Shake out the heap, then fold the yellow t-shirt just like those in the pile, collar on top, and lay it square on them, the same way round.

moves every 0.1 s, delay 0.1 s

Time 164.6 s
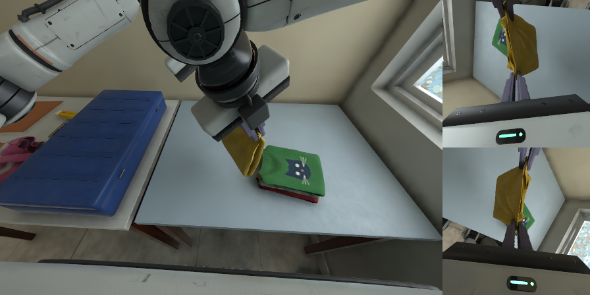C550 R521560313538585536579450536007e569487286 L506560347552585505422550463006e412528304 E503550

hold
hold
hold
hold
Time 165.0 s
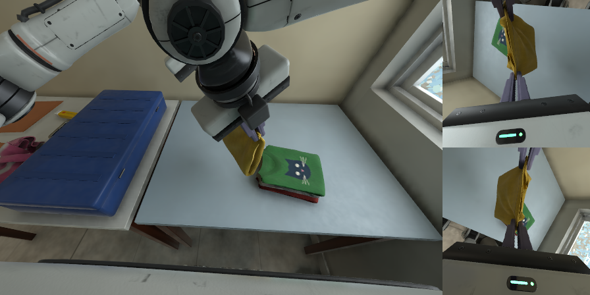C550 R521560313537585536579450537007e569487286 L506560347552585505422550463006e412527304 E503550

hold
hold
hold
hold
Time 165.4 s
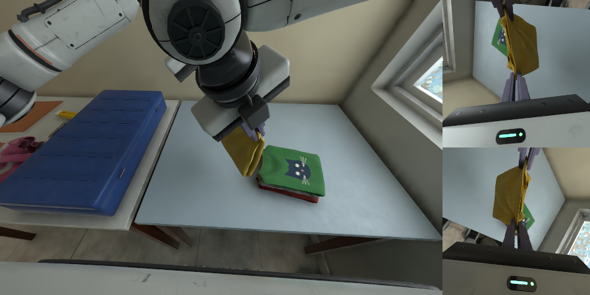C550 R521560313537585536579450537007e569487286 L506560347552585505422550463006e412527304 E503550

hold
hold
hold
hold
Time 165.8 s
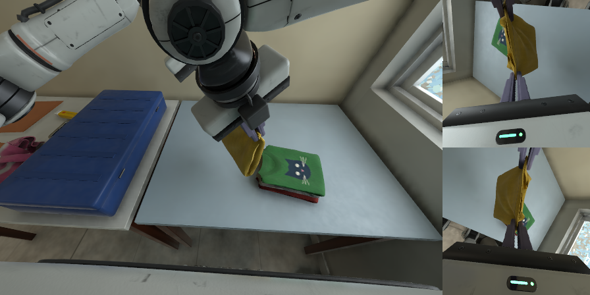C550 R521560313537585536579450537007e569487286 L506560347552585505422550463006e412527304 E503550

hold
hold
hold
hold
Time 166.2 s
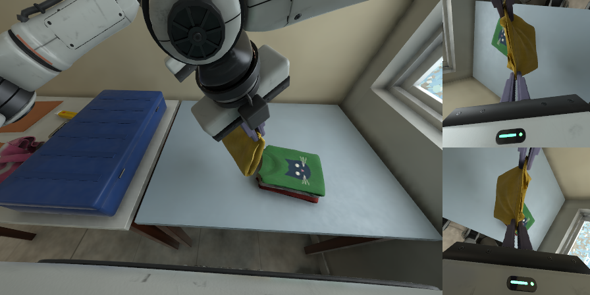C550 R521560313537585536579450537007e569487286 L506560347552585505422550463006e412527304 E503550

hold
B500500497
B500500486
B500500470
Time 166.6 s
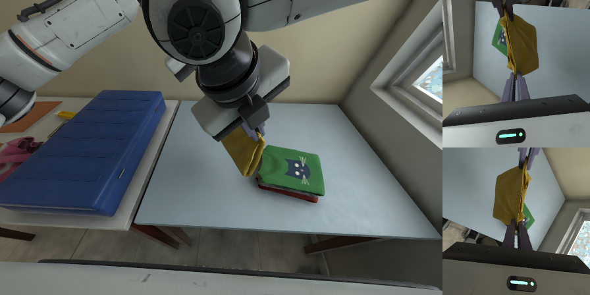C550 R521560313537585536578450537007e569487286 L506560347552585505422550463006e411527303 E503550

R502500500 L502500500 B500500454
B500500443
L502500500 B500500436
B500500433
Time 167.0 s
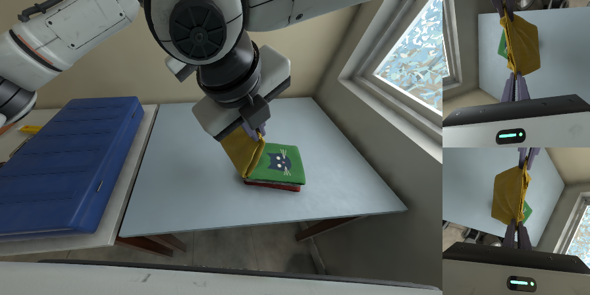C550 R522560313537585536579450537007e568487288 L506560347552585505422550463006e410527302 E503550

B500500436
B500500443
B500500454
B500500468
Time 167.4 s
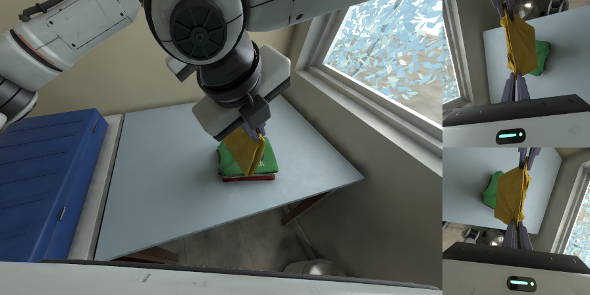C550 R522560313537585536579450537007e568487287 L506560347552585505422550463006e410527302 E503550

L498500500 B500500485
R498500500
hold
hold
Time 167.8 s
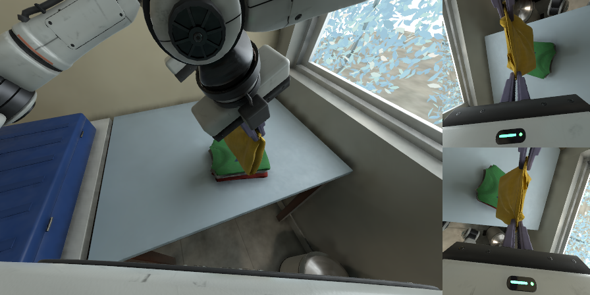C550 R521560313537585536578450537007e570487286 L506560347552585505422550463006e412527304 E503550

hold
hold
hold
hold
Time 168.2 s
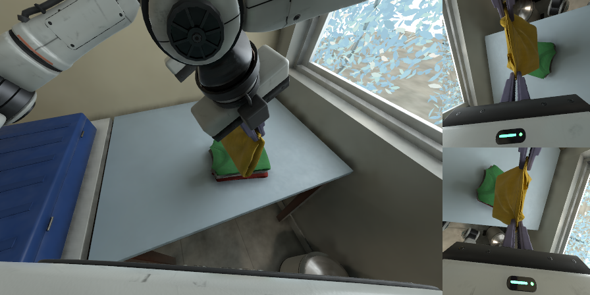C550 R521560313537585536578450537007e569487286 L506560347552585505422550463006e412528304 E503550

hold
hold
hold
R504501502500501499500 L505501502500501499500
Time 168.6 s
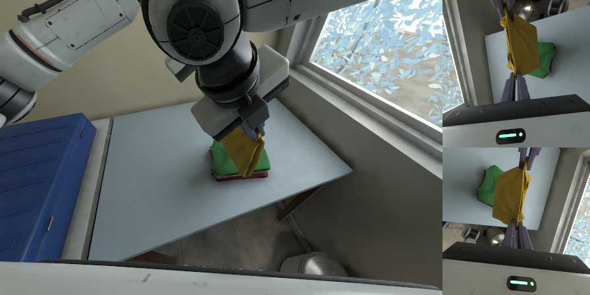C550 R521560313537585536578450537007e569487286 L506560347552585505422550463006e412528304 E503550

R508502504501503499500 L511502505501503499500
R512503507501505498500e502495496 L518503508501505498500
R516503509501505497500e500491493 L522503510501505497500
R516503509501505497500e501494495 L523503511501505497500
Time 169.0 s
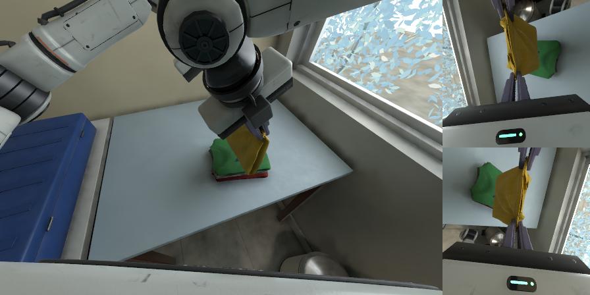C550 R525561316542584535579447532007e570487286 L512561349554584503421552468006e416528306 E503550

R517503509501506497500 L524503512501506497500
R517503509501506497500 L524504511501506497500
R517504509501506497500 L524504511502505497500
R517504509501506497500 L523503511502505496500
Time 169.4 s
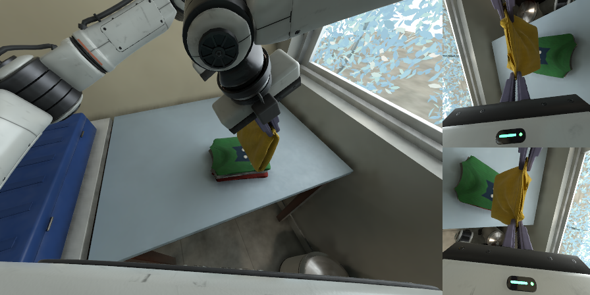C550 R533562319548581532579444525007e571486285 L522562354558581499421556475006e427530308 E503550

R516503509502505497500 L523503512501505496500
R516503509502505497500 L524503512501506497500
R517503509501506497500 L524503511502506497500
R517503509501506497500 L523503511502505497500
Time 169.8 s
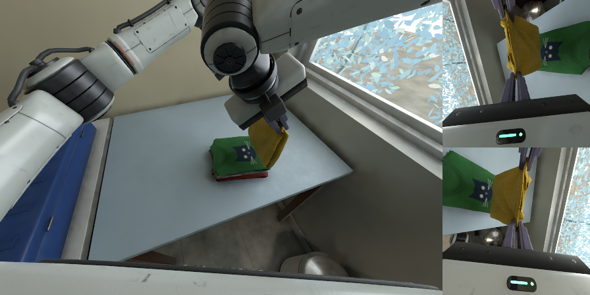C550 R540564324554579529578440517007e572488286 L533564359562578494422560483006e440531309 E503550

R516503508501505497500 L522503512502505497500
R513503507501504497500 L519503510501504497500
R509502505501503498500 L513502506501502498500
R504500502501502499500 L506501503501501499500
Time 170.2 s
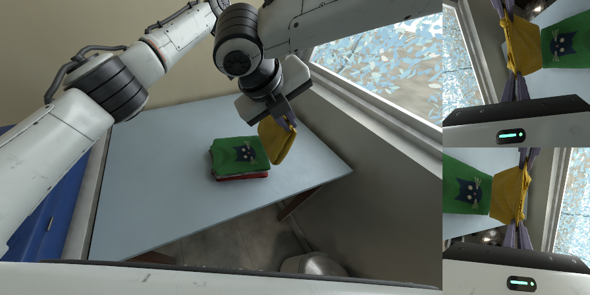C550 R547565327560576526576436511007e573489287 L542565363565576491424564489006e457529307 E503550

hold
hold
R500500500
hold
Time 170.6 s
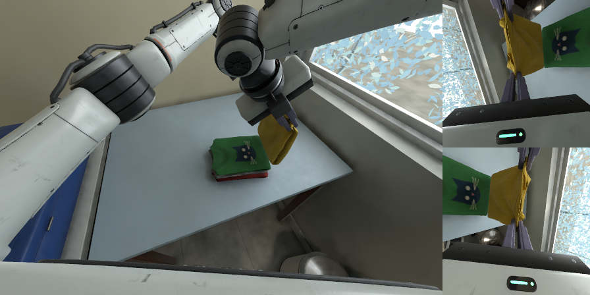C550 R548565327560576526576436510007e574490287 L543565364565575491424565490006e461528306 E503550

hold
hold
hold
hold
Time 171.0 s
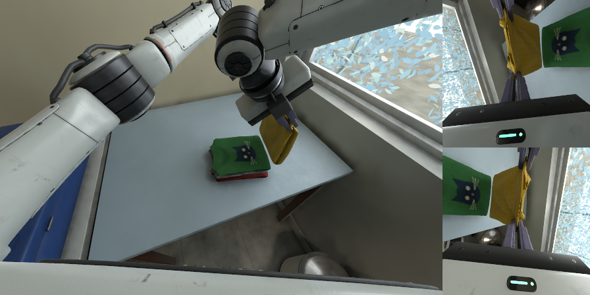C550 R548565327560575526576436510007e574490287 L543565364565575491424564490006e461528306 E503550

hold
hold
hold
hold
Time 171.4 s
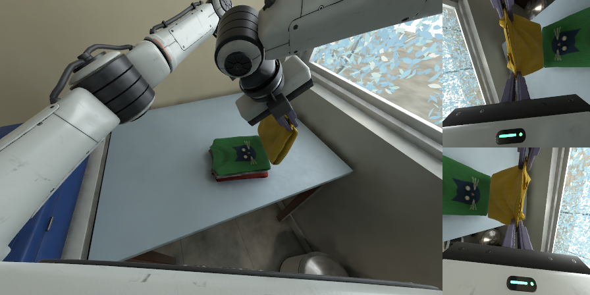C550 R548565327560576526576436510007e574490287 L543565364565575491424564490006e461528306 E503550

hold
hold
hold
hold
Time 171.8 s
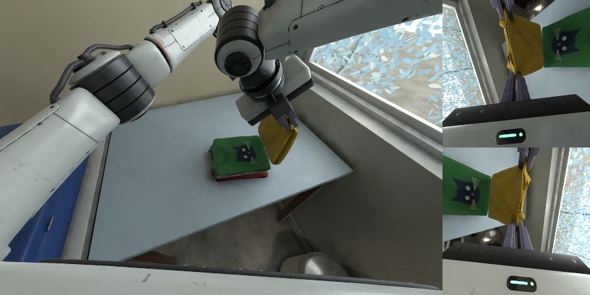C550 R548565327560576526576436510007e574490287 L543565364565575491424564490006e461528306 E503550

hold
hold
hold
hold
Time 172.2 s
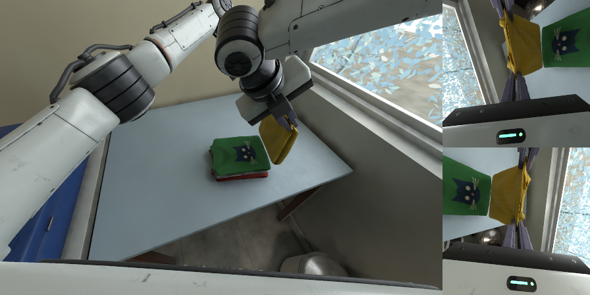C550 R548565327560576526576436510007e574490287 L543565364565575491424564490006e461528306 E503550

hold
hold
L500501500
R499503500 L500503501
R499507501 L499507501
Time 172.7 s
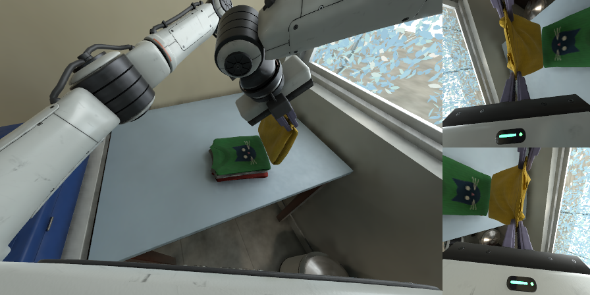C550 R548565327560576526576436510007e574490287 L543565364565575491424564490006e461528306 E503550

R498511501e495502503 L498511501
R497514501e493503504 L496514501
R496514500 L495514501
R495513500 L495513501
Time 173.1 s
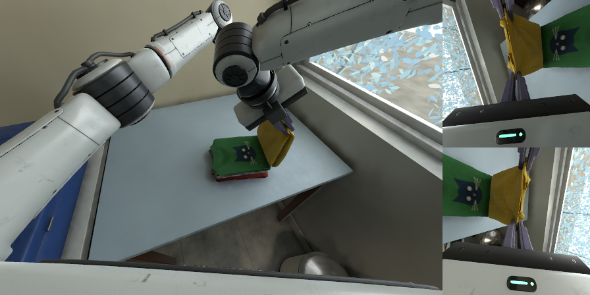C550 R547570328560575526576436510007e572491289 L542570364565575491424564490006e459531307 E503550

R493512500 L494512500
R491511500 L491511499
R489510499 L489510498
R488510498 L487510498
